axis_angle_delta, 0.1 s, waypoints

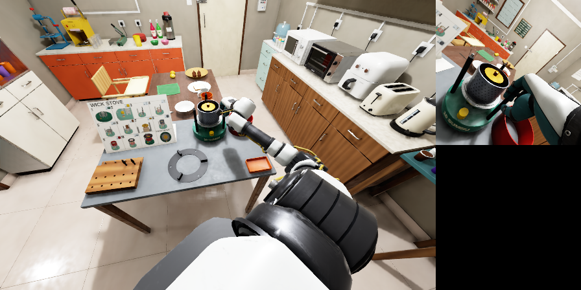R 523 -517 224, 38 -12 -92, 85 -34 40, 14, tips 15 32 124, 21 62 125, 4 61 125, -13 63 121, -28 64 109. Base. Head -41 49. Camera 52 -58 713, 49 -43 -76, -66 -75 0

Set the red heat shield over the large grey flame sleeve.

position: -4.4 -8.6 -4.9; rotation: -0.04 -0.16 -0.99 16.3; gripper: 1.4; thumb: 0.0 0.0 0.0; index: 0.0 0.0 0.0; middle: -0.1 -0.1 0.0; ring: 0.0 0.0 0.0; little: 0.0 0.0 0.0
base: 0.0 -0.1 0.0
head: 0.8 -0.2
